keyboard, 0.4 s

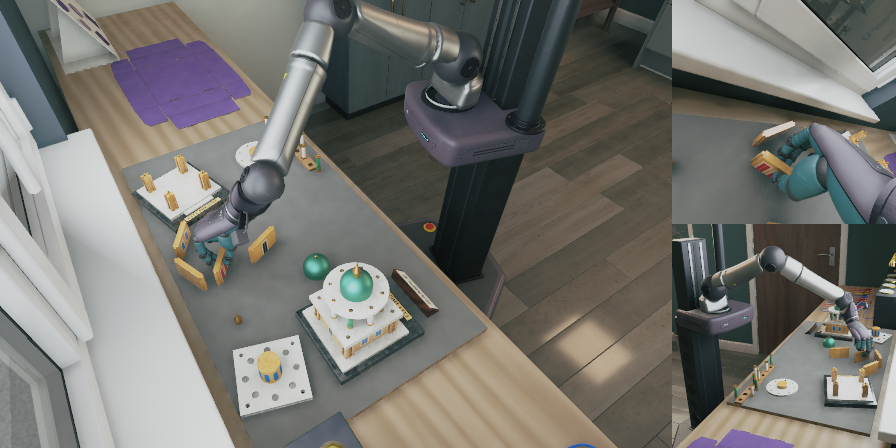R -250 750 608, 0 100 0, -100 0 5, 7, tips 16 34 124, 24 57 125, 7 56 125, -9 40 62, -21 39 57. Base. Camera 798, 0 73 69, 100 1 0

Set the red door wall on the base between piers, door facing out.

> a3 r27 w7 e1 x7 ring -1 0 -3 little -1 0 -2
